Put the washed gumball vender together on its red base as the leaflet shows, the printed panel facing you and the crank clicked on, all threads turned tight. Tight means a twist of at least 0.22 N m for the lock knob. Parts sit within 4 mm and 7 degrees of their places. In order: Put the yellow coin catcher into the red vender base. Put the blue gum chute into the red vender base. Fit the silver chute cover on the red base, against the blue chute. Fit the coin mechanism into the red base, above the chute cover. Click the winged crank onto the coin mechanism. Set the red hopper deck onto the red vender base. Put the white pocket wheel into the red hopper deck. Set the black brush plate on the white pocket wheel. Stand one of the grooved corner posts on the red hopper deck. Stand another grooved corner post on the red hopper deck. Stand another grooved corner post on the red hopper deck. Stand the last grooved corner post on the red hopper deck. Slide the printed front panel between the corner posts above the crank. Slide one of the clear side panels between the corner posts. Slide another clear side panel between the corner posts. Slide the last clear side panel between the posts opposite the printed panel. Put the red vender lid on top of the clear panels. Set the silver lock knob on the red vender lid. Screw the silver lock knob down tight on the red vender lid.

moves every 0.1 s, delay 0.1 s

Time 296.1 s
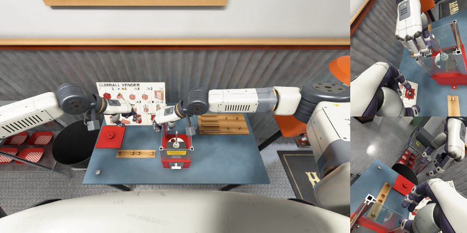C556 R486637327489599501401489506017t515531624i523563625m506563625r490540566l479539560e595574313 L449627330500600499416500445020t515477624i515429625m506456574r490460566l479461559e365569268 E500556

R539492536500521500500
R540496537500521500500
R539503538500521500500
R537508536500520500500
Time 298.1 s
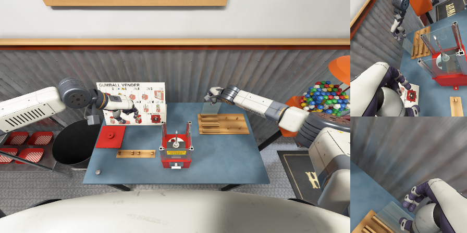C555 R553666393498599510488490599017t515530624i523563625m506563625r490540566l479539560e601591301 L450626333500600500414500449020t515477624i515429625m506456574r490460566l479461559e366568270 E500556

R510508510501507499500
hold
hold
R500500500500500500500
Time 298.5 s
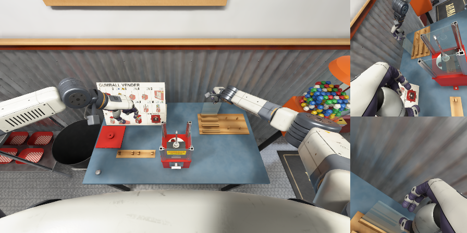C555 R559671398500599511499489599017t515530624i523563625m506563625r490540566l479539560e597594302 L450626333500600500414500449020t515477624i515429625m506456574r490460566l479461559e366568270 E500556

hold
hold
hold
R499505503498500500500
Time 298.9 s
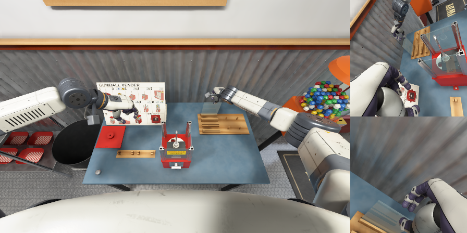C555 R559671398500599511499489599017t515530624i523563625m506563625r490540566l479539560e597594302 L450626333500600500414500449020t515477624i515429625m506456574r490460566l479461559e366568270 E500556

R499511506496500500500
R499517507496500500500
R499520506
R500518503499500500500
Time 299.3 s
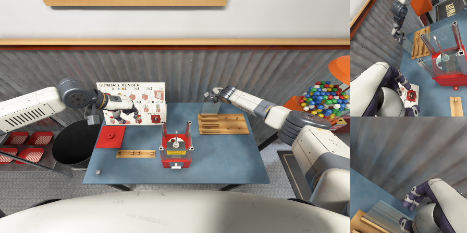C555 R558675400500600506499494600017t515530624i523563625m506563625r490540566l479539560e593594304 L450626333500600500414500449020t515477624i515429625m506456574r490460566l479461559e366568270 E500556

R500514501e490502504
R501508500
hold
hold
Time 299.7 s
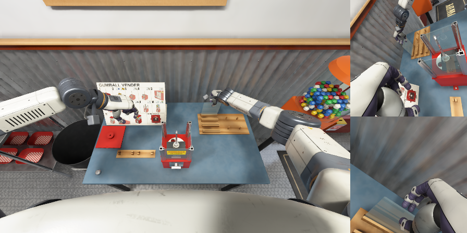C555 R559680401500600506499494600017t515530624i523563625m506563625r490540566l479539560e588596306 L450626333500600500414500449020t515477624i515429625m506456574r490460566l479461559e366568270 E500556

Rt500504500i500496500m500496500
hold
Ri500496500m500496500
Rt500503500i500496500m500496500
Ri500496500m500496500
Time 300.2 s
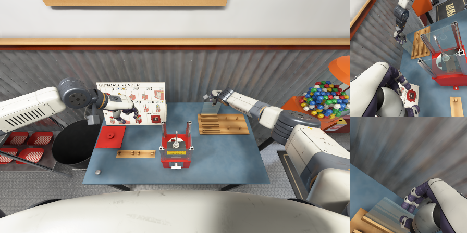C555 R559680401500600506499494600011t515534624i523560625m506559625r490540566l479539560e588596306 L450626333500600500414500449020t515477624i515429625m506456574r490460566l479461559e366568270 E500556

Rt500503500i500496500m500496500
Rt500503500i500496500m500496500
Rt500503500i500496500m500496500
Rt500503500i500496500m500496500
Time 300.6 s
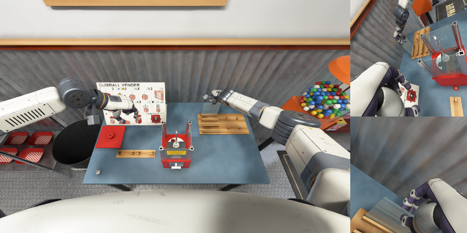C555 R559680401500600506499494600002t515537624i523554625m506554625r490540566l479539560e588596306 L450626333500600500414500449020t515477624i515429625m506456574r490460566l479461559e366568270 E500556

Rt500502499i500499499m500499499
Rt501508497i499498498m500498498r500500498l500501498
Rt502513495i499496498m499496497r500500497l501500497
R499499500t501511496l501501497
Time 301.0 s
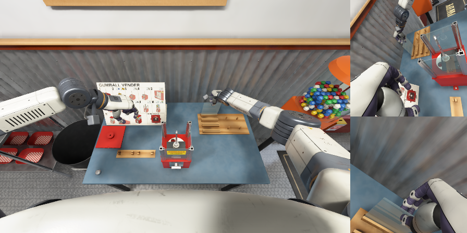C555 R559680401500600506499494600000t515538624i524553625m507553625r490540565l478539559e588596306 L450626333500600500414500449020t515477624i515429625m506456574r490460566l479461559e366568270 E500556

R499493500i499495498m499495497r500500497l501501497
R500486500r500500497
R500477500l500500498
R497472497m500495498r500500497l500500498
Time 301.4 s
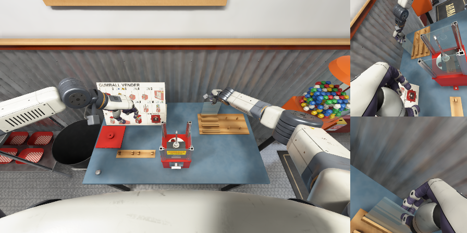C555 R558678401500600506499494600000t515539623i524553625m506553624r490541561l479540555e590595306 L450626333500600499414500449020t515477624i515429625m506456574r490460566l479461559e366568270 E500556

R490466490
R482463482r500501497l500501498
R474459475
R469456471e520486494
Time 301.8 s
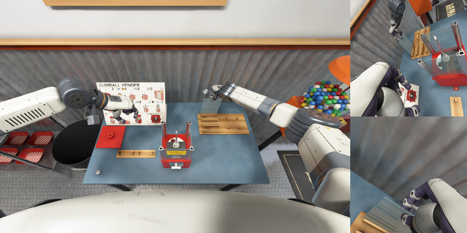C555 R556668398500600506499494600000t515539623i524553625m506553625r490540559l479540553e597591304 L450626333500600499414500449020t515477624i515429625m506456574r490460566l479461559e366568270 E500556

R468456469500499500500r499501499l500501499e516486496
R467456468e512487498
R467456468500500500500e507489500
R467457468r500501499l500500499e503490503
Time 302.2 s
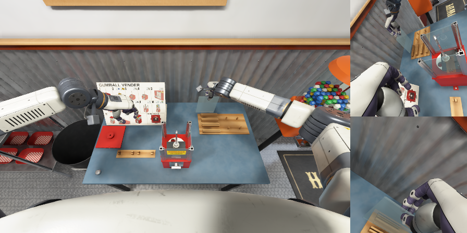C555 R545651387500600507498493600000t515539623i524553625m506553625r490542557l478541552e604586302 L450625333500600499414500449020t515477624i515429625m506456574r490460566l479461559e366568270 E500556

R466459467500500500500e499491506
R465460467e496491508
R463460465
R462461465
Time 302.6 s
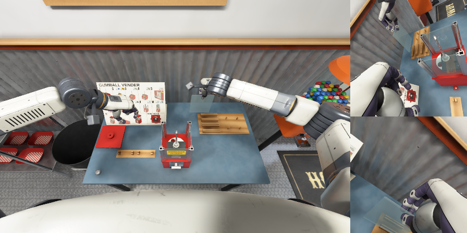C555 R531633373500600508499492600000t515539623i524553625m506553625r490543556l478542551e604582303 L450625333500600499414500449020t515477624i515429625m506456574r490460566l479461559e366568270 E500556

R462463464
R462465464
R461466463500500500500
R461467463e469493521
